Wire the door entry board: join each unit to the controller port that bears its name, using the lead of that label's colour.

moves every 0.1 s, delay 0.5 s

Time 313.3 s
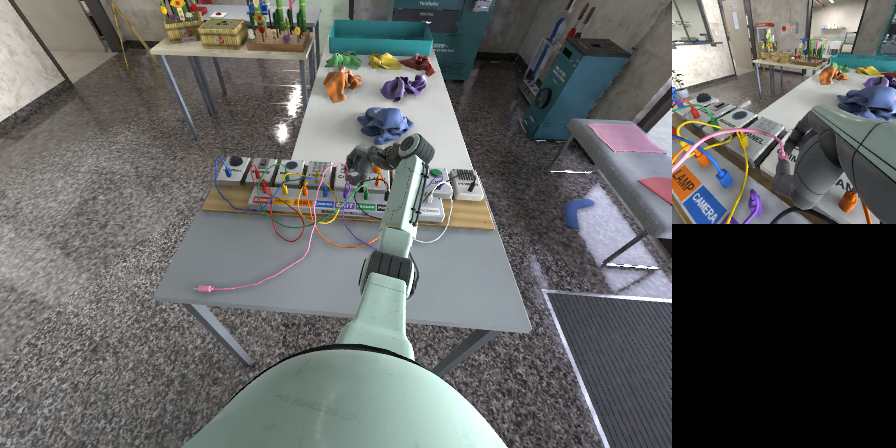C551 R510653423443582492483497598001t522541629i524568631m508554575r486552567e526628319

Rt501510496i502490495
R500501500t502512495i502488494
Rt502513494i502487493
Rt502515493i502486492
Rt502516492i502484491
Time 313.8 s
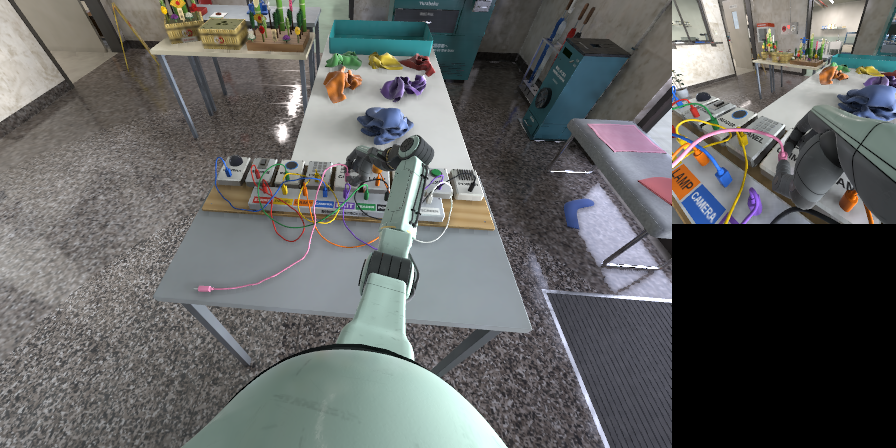C551 R510654423443582492483497598001t522541629i525568631m508554575r486552567e526629319

Rt502517491i502483490
Rt503520489i503481488m500500501
R499503500t504525485i503476483
R499506500t504526485
R500507499i504475483
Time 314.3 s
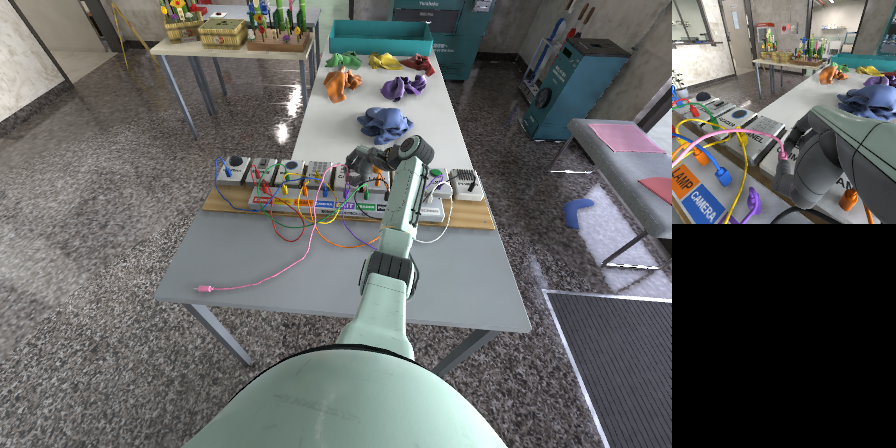C551 R510654423443582492483497598001t522541629i525568631m508554575r486552567e526629319

R500505500t504526484
R499508500
R499512499i505475482m500500499
R498514499
R498515499
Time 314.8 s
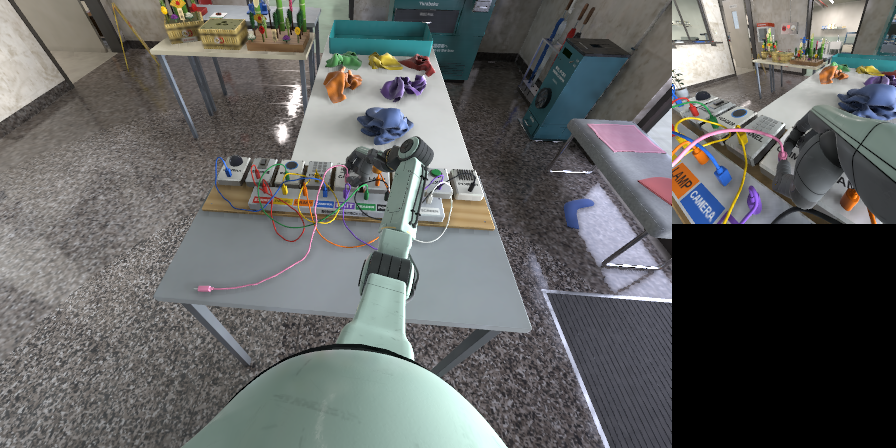C551 R510655424443582493483497598000t522541629i525568631m508554576r486552567e526629318

R498513499
R498514499
hold
hold
R499507499499500500500
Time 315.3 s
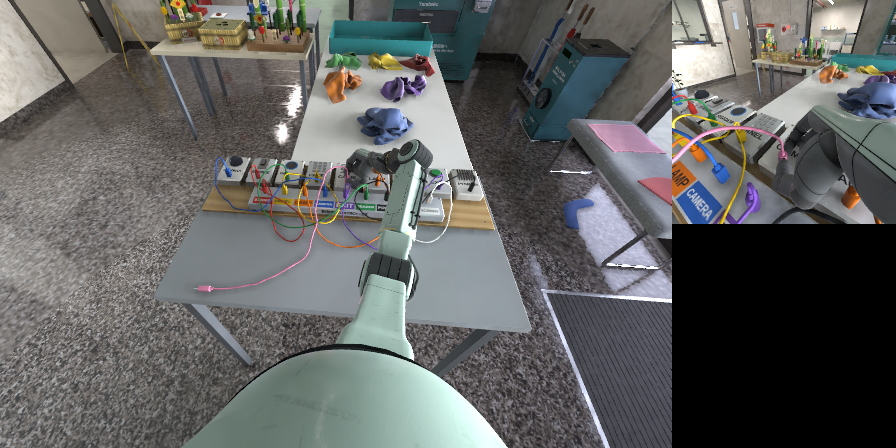C551 R510657424443582493483496598001t522542628i525569631m508554575r486552567e526629319

R500501499500500500500t503526485i505475483
R500499499t502519490i503482488m500500503r500498502
Rt501506496i501496495m500499507r500497508
Rt500496500i499507499m500497510r500499508
Rt500494500i498508499m500499510r500498508
Rt500493501i498508500m500500507r500499506
Rt500497500i499503500
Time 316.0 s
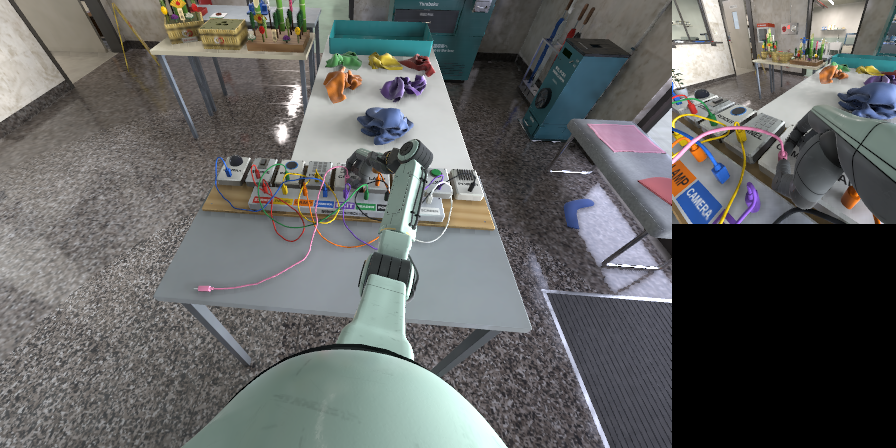C551 R510656423443582493483496598000t522542629i525568632m508554575r486552568e526629318

hold
Rt500501500i500499500
hold
hold
R508497501
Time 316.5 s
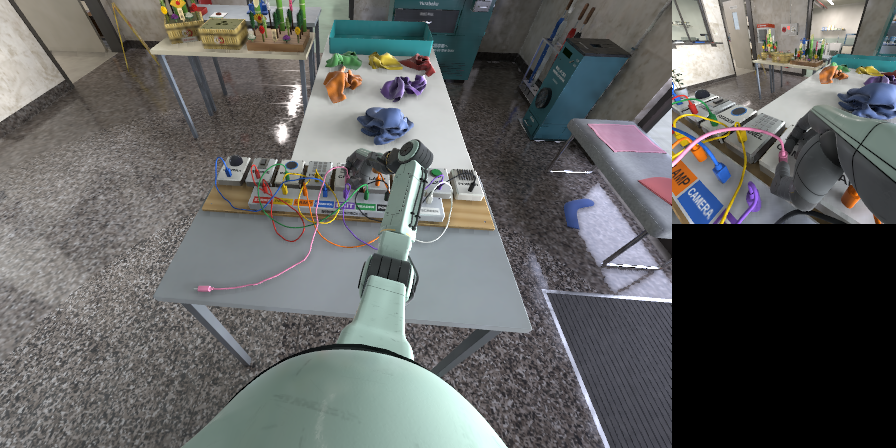C551 R510656423443582493483496598010t522536629i523577630m508552589r487548579e526630318

R516491502
R522476503
R523461503
R517453500500501500500
R508453495499502499500
R494467486499502499500
R482482477500502500500
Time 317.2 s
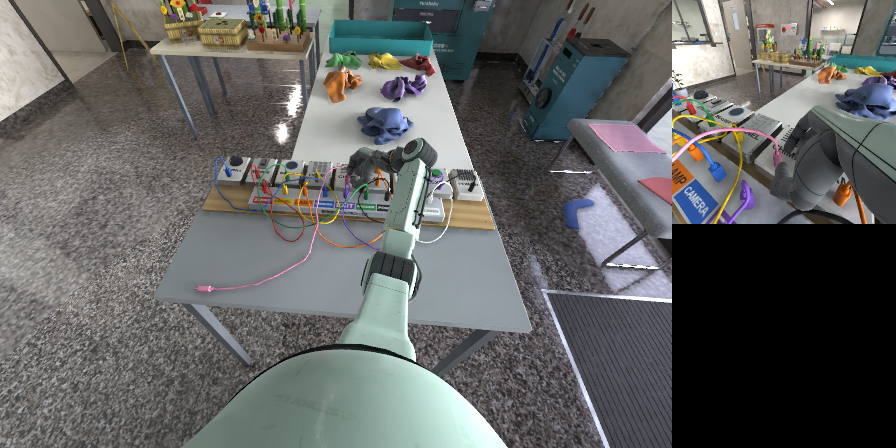C551 R515653424443582493483496598009t522537629i523577630m508552589r486549580e529626320

R474493472499502500500
R468499469499502500500
R464505466499502500500
R462509464499502500500
R462510464499502501500
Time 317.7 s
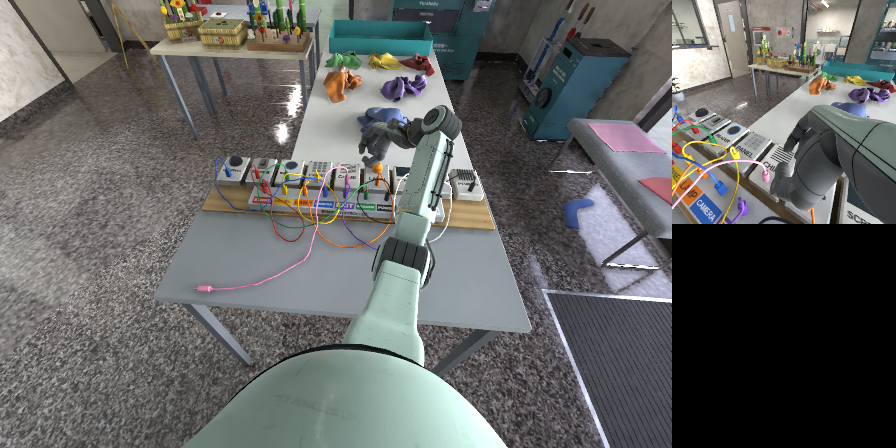C551 R518632420444582495486497599009t522537629i523577630m508552589r486549580e530626319

R462511465499502501500
R461512465499502500500
R462513465499502500500
R462512465499502500500
R462511465499502500500
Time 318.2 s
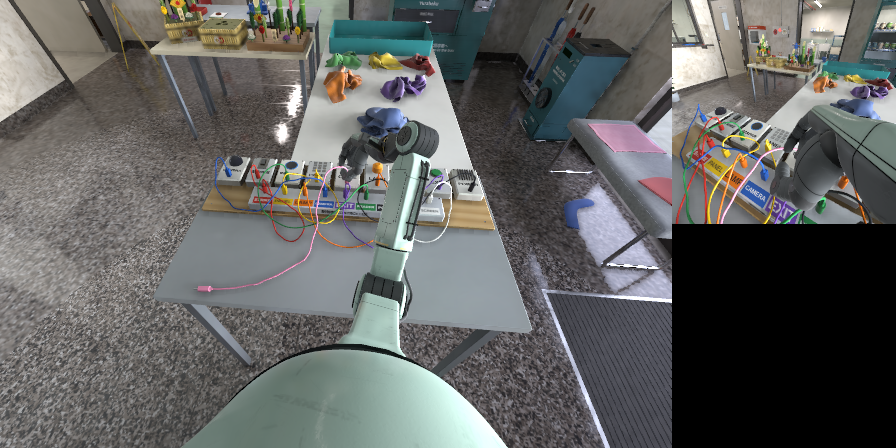C551 R500633402444583498492497600009t522537629i523577630m508552589r486549580e519643306

R463511465499502500500
R463512465499502500500
R462511465499502500500
R462511465499503500500
R463511466499503500500
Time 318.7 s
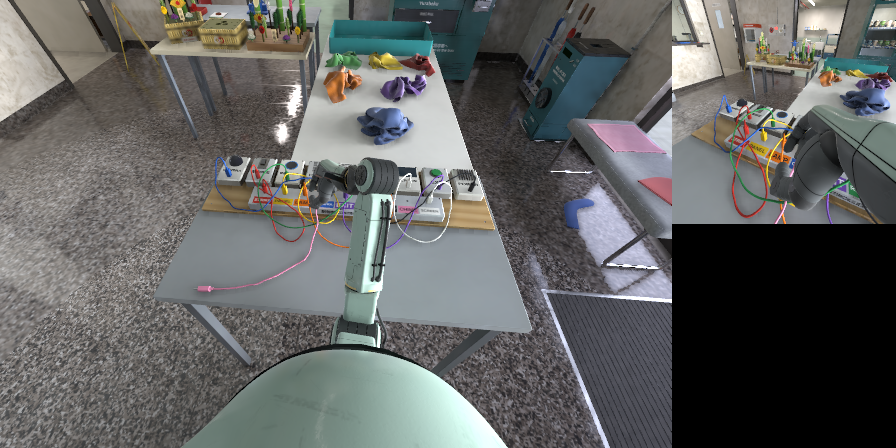C551 R479639383444583501497498600009t522537629i523577630m508552589r486549580e507655289

R463511466499502500500
R463511466499502500500
R463512466499502500500
R464513466500502500500
R464515466500503500500
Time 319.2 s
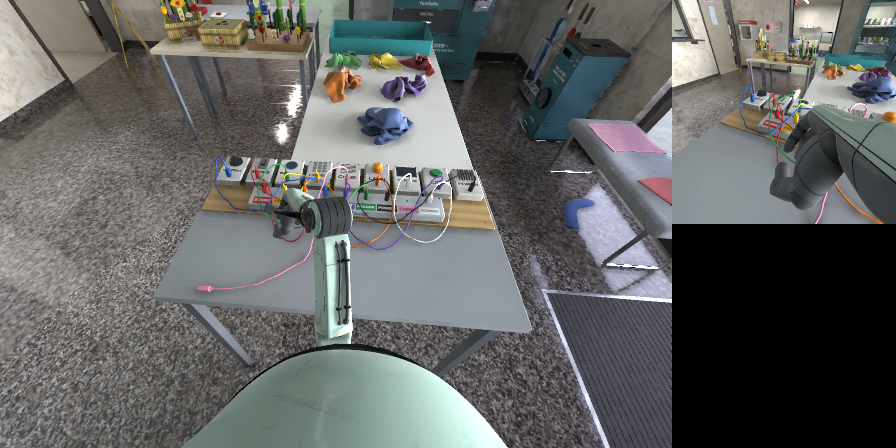C551 R458645363445584503503499600009t522537629i523577630m508552589r486549580e498663270

R465516468499503500500
R469517472499502500500
R475518478
R483516487
R491513494
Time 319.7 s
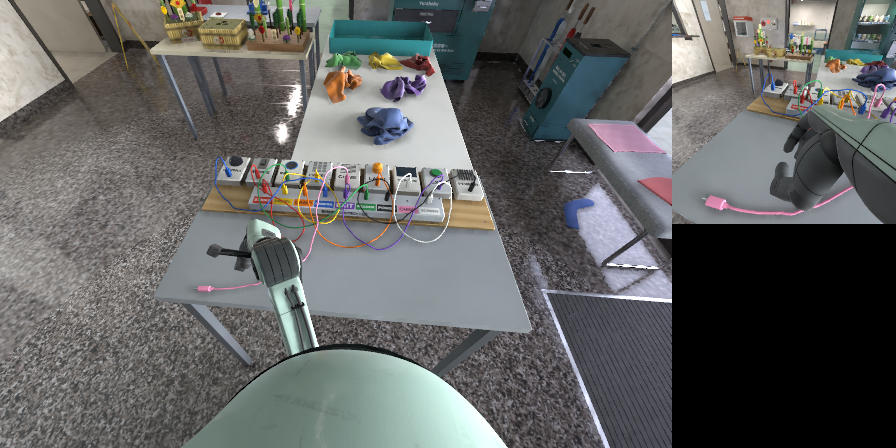C551 R438652344446584505509499600009t522537629i523577630m508552589r486549580e496666253

R496507498
R499503499
hold
R500501500
hold
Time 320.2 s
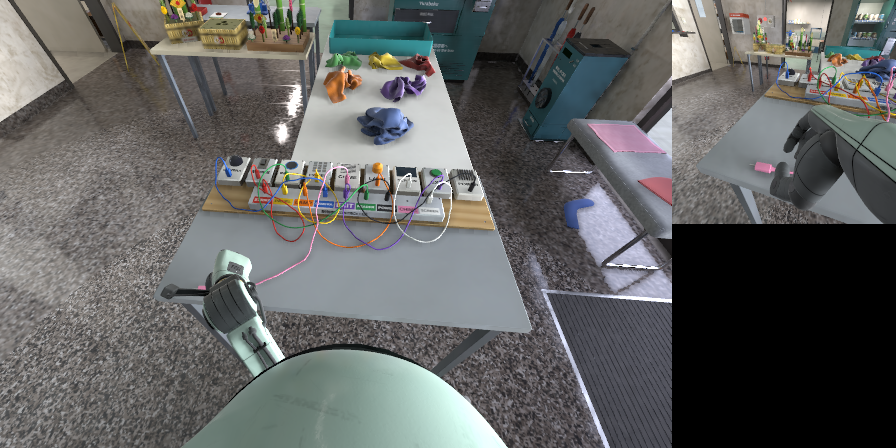C551 R424661333447584506511500599009t522537629i523577630m508552589r486549580e499667245

R500500500
hold
hold
R494503501500501500500
R488507501
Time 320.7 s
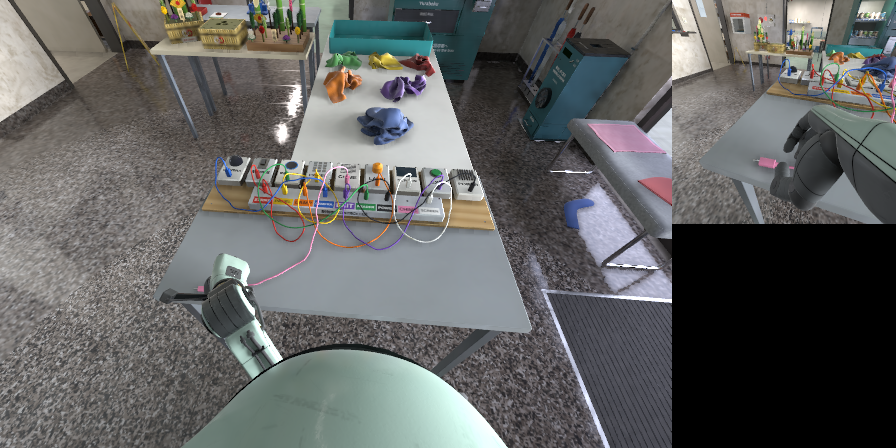C551 R423663332446584506511500599009t522537629i523577630m508552589r486549580e500667245

R486509501
R487510502
R491511501
R495513500
R498509500
hold
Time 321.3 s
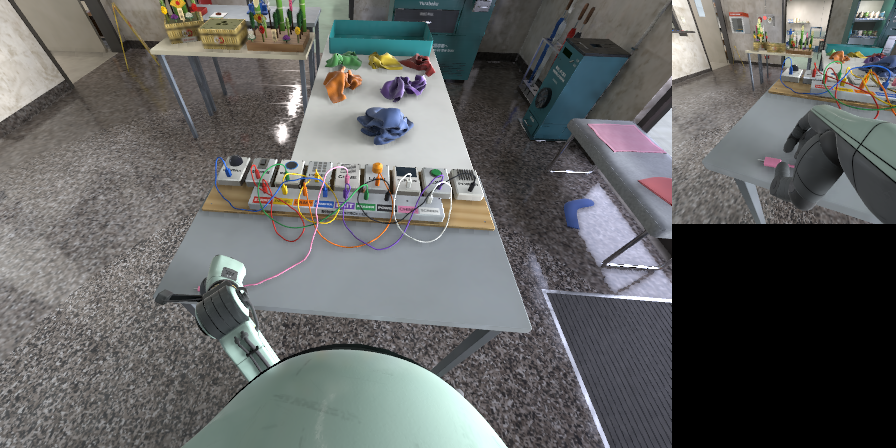C551 R419665333446584506512500599009t522537629i523577630m508552589r486549580e499667246

hold
Ri500499500
Rt500503500i501495500
hold
Rt500503500i501495500
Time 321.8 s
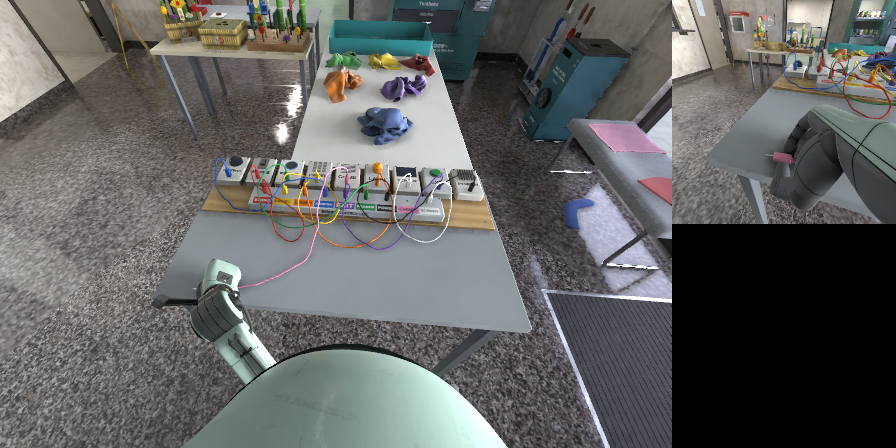C551 R416670333446584507512500599009t522537629i523577630m508552589r486549580e499667245

Rt499502500i500495500
Ri500495500
Rt500499500i500499500
Rt500502499i501496498m500500499r500500498
Rt500505498i501494497m500500496r500500496
hold
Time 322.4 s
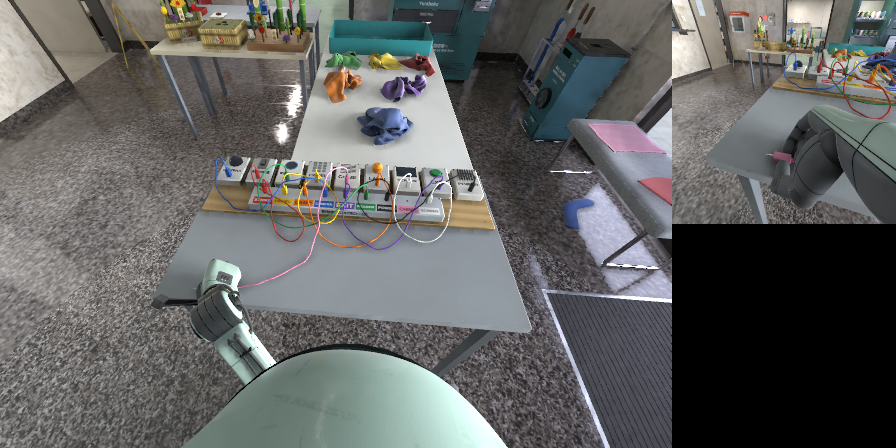C551 R416670333447584507512500599002t523540629i524571631m508552589r486549580e499667245

Rm500500496r500500496
Rt500505498m500500496r500500497
Ri501495498m500500496r500500497
Rm500500496r500501497
hold
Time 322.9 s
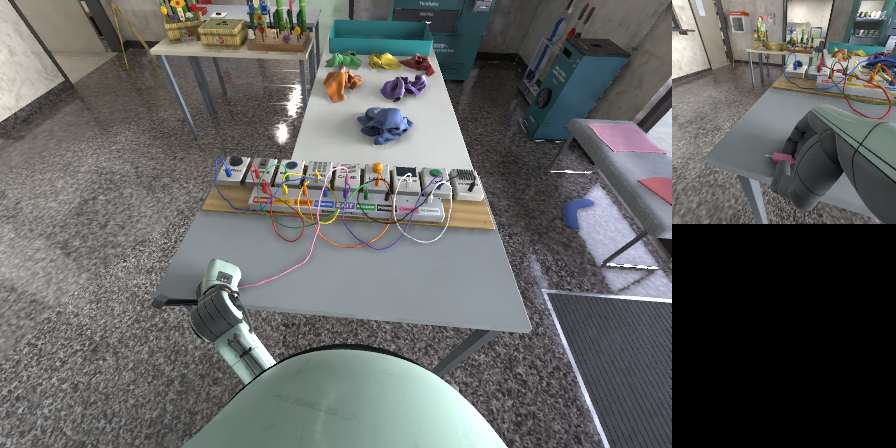C551 R416670333447584507512500599001t523540628i525568630m508552586r486549577e499667245

R501500501t500507498i501493497m500500497r500501497
R503494506t501512495i502489494m500501498r500501497
R507486512501500499500t501514494i502487493m500501498r500501497
R513475520504497495500t501509496i502491495m500501498r500501498
R520467526507493491500t500507497i501493496m500501498r500501498
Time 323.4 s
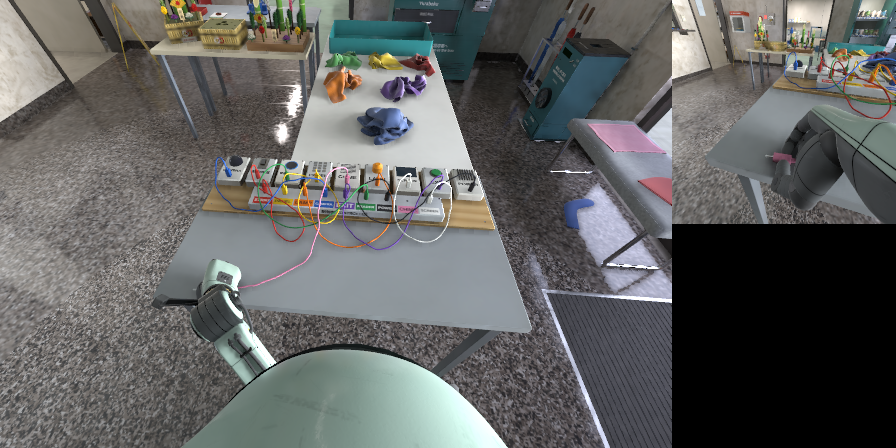C551 R416670333446584507512500599001t523540628i525568630m508552580r486550572e499667245

R526466528508492488500t501508497
R530468526509492487500t501510496i502491495
R535471523509492486500t501511495i502489494
R539475520509492486500t501513494i502488493
R542478518509491487500t502514493i503486492
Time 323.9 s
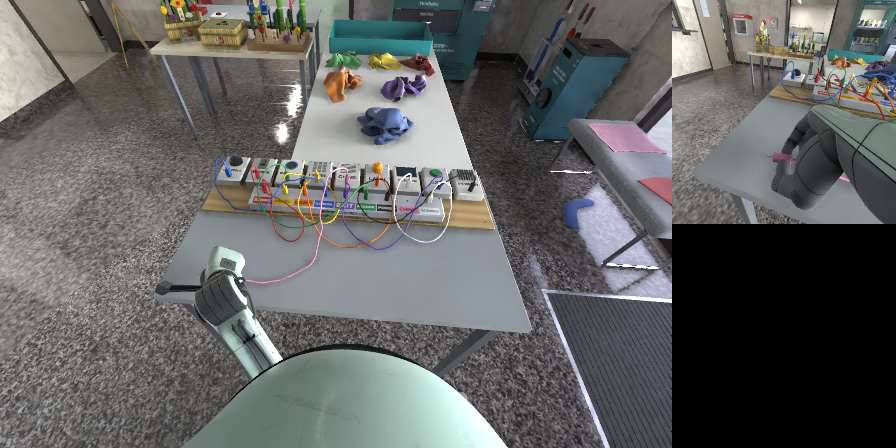C551 R422660341452587509506493600001t522541628i525568630m508554577r486551568e494666252

R544482515509491487500t502516492i503485491
R545485513510492487500
R546488511510492486500
R548489510509492486500
R548489510509492487500
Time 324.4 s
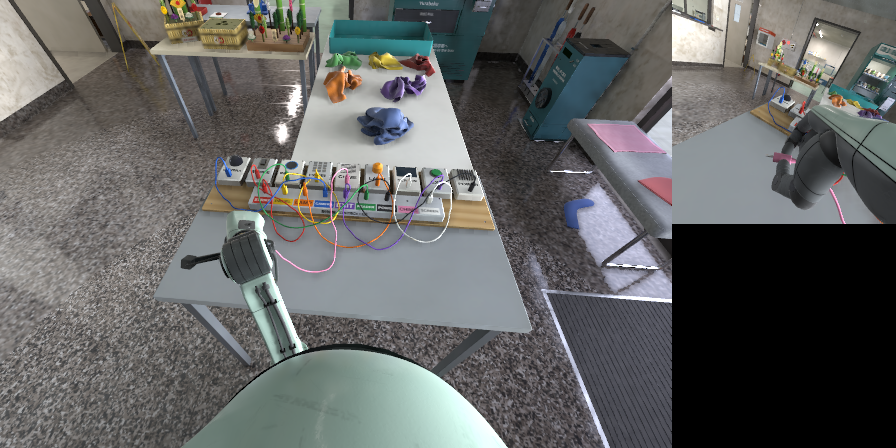C551 R443645354473595518486477596001t522541628i525568630m508554576r486552567e491664265

R548490510509491487500
R548490509509492486500
R548490509509492486500
R548490510509492487500
R549490511509492487500
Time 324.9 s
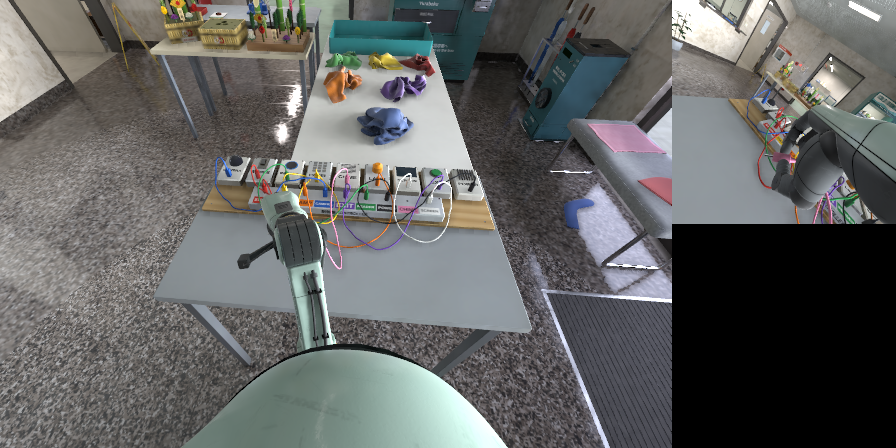C551 R470637361493594533464467587001t523541628i527568631m508554576r486552567e498663268

R548491511509491486500
R548491513509491486500
R547490515509492487500
R546490517509492487500
R546491518509492486500
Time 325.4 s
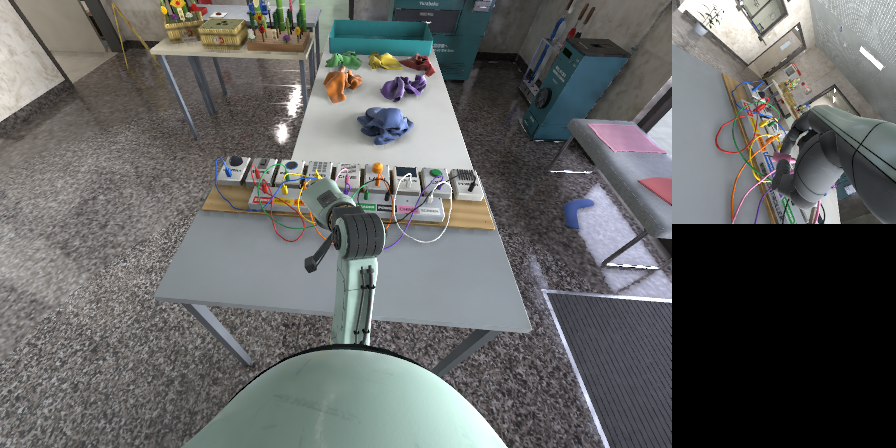C551 R498631367509586550441464573001t523541628i527567631m508554576r486552567e507662272

R545491522510492486500
R543491525510492487500
R540491529509492487500t503514493i500487492
R537494532509492487500t503516492i501485491
R536504533508493488500t503514493i502487493
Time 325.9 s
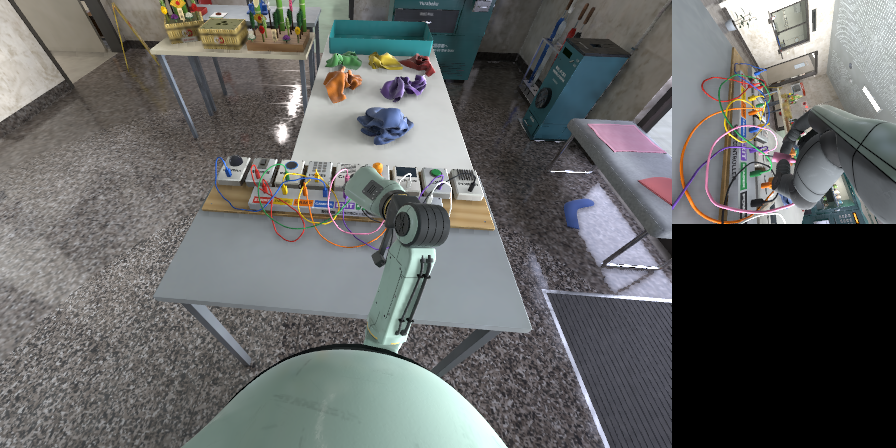C551 R525626377520572566422471555001t523541628i527567631m508554576r486552567e519659278

R532516532506495491500t502516492i503486492
R524531526504498495500
R516542519i497485491
R509545511t504516492
R503541505
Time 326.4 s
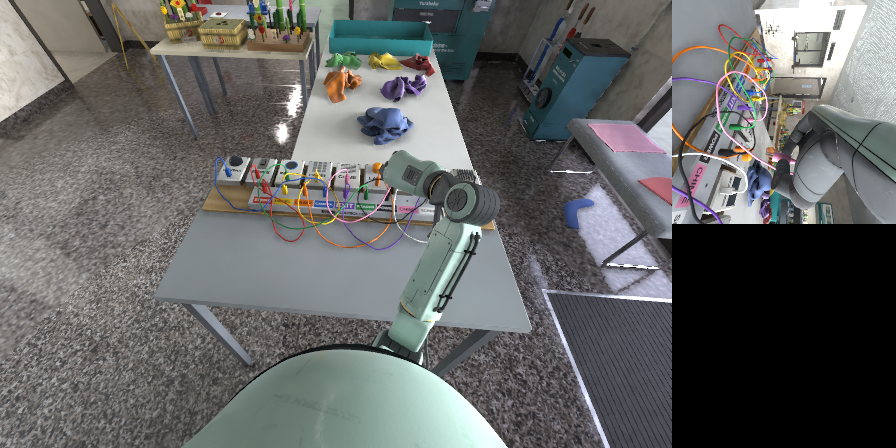C551 R548622394523554581409484537001t524541628i525568630m508554576r486552567e531652287

R500531502
R499520500t503514493i499487492
R499511500t503512494i499488493m500500499
R499505500t503508496i501493496r500501499
R500502500t502507497i501494497
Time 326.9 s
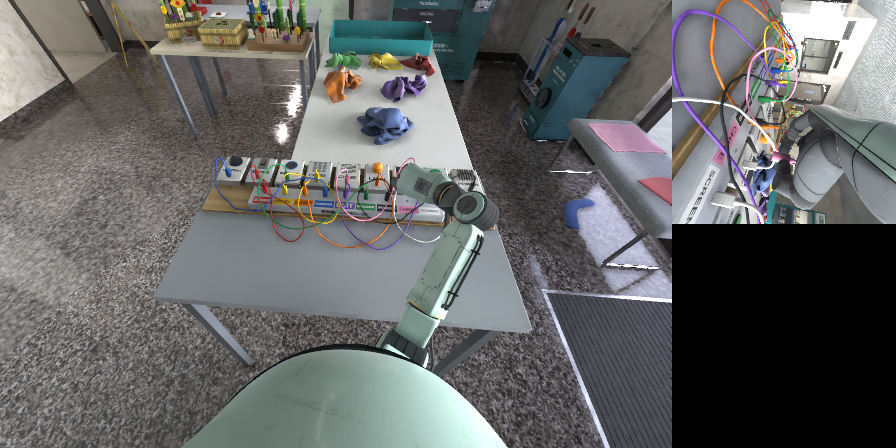C551 R557642404524550583407486535000t523541629i528567631m508554576r486552567e530653285

Rt499508497i502492496
Rr500499501
hold
hold
hold
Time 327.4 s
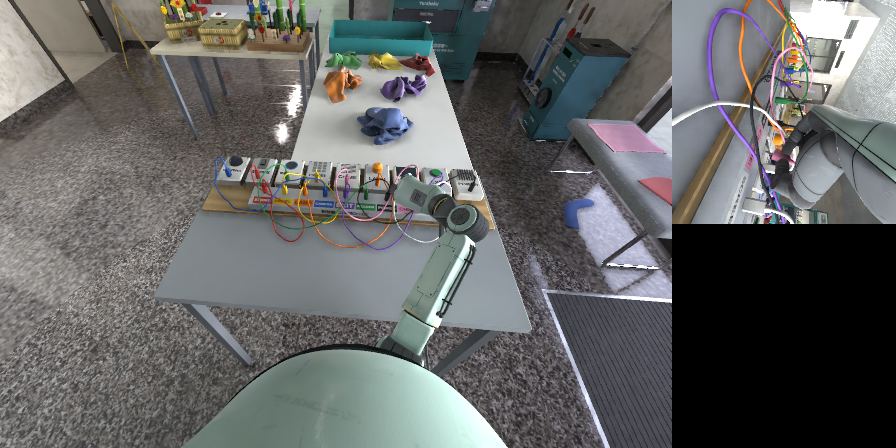C551 R557648404524550583407486535001t525541628i525568631m508554575r486552567e529655283

R500490500
R501479501
R502464501
R503455502
R502462502500507498500i501491495m500500501
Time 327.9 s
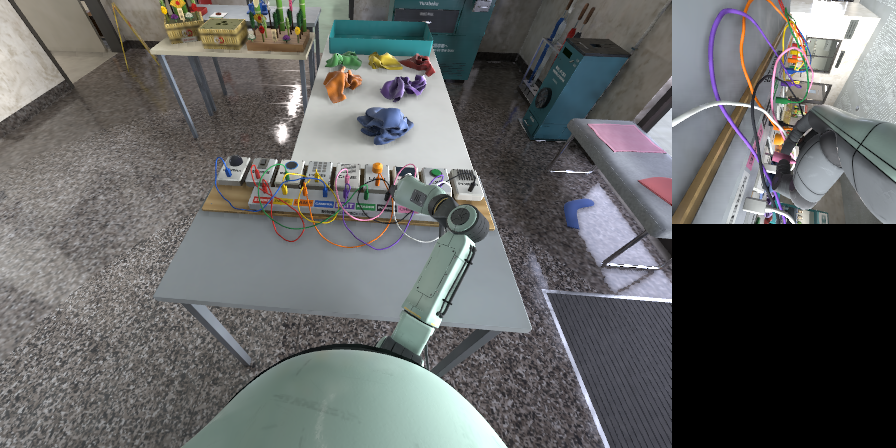C551 R557648404524550583407486535001t522541628i525568631m508554575r486551567e529655283

R499474502500514497500i501491496
R496481502500517496500t501509496i501490495
R497483501501518496500t501508496i501491495
R498485501501518496500t501510495i501489494
R498485501501518496500t501508496i502491495m500500499
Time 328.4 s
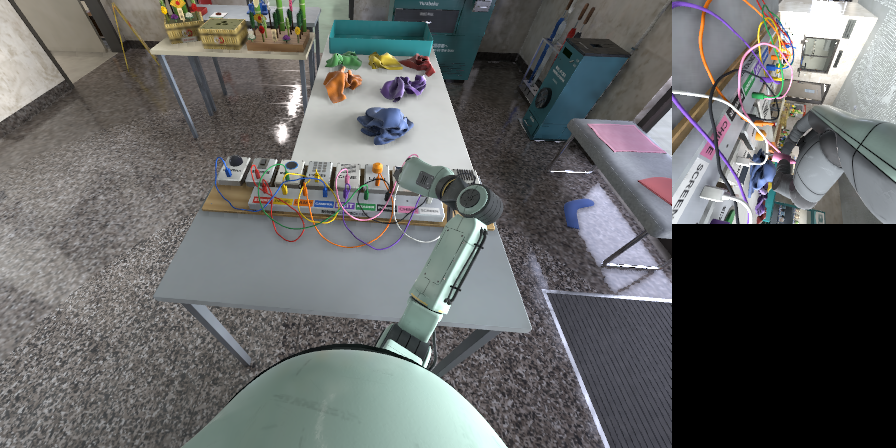C551 R558630405528550582409488539001t522541628i525568631m508554575r486551567e532650289

R498484501501519496500t501510496i502490495
R498486500501519496500t502512495i503488494
R498494499501518495500t502513494i503487493
R498504499500518495500t502515493i502485491
R498511500500519496500t503517491i500484490
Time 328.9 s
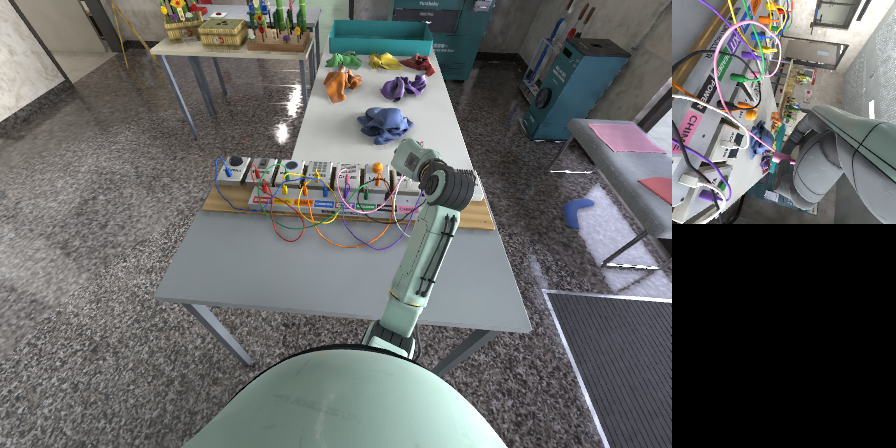C551 R558621405557546568426493567001t522541628i524568631m508554576r486551567e524652291

R497516501501519496500
R497519502500518495500
R498520502500517495500t503516492
R499527502500514497500
R499537501500510498500
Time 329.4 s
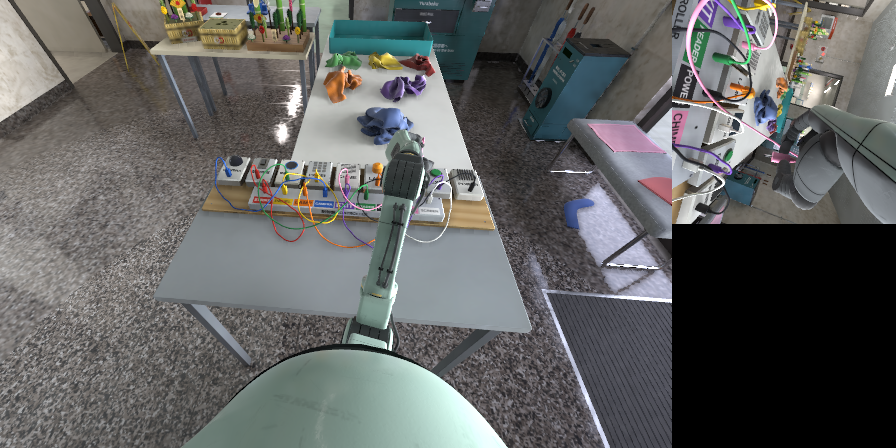C551 R558619404581541543454496589000t521541629i526567631m508554575r486551567e514653293

R499542500t503515493i503486492
R500541499500501499500t503516492i503485491
R500531499t503515493i503486492
R499520500t502511495i502489494r500501499
R500512500
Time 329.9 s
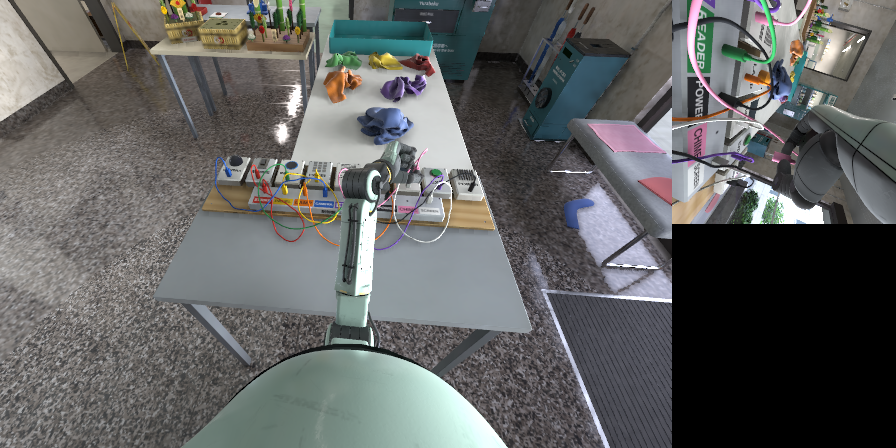C551 R558633403592535518482498598000t522541628i525567631m508554575r486551567e506655291

R500506500t502513494i502487493
Rt502515493i502486492
Rt502516492i501484490r500499501
Rt503517491
R501500500i498484490
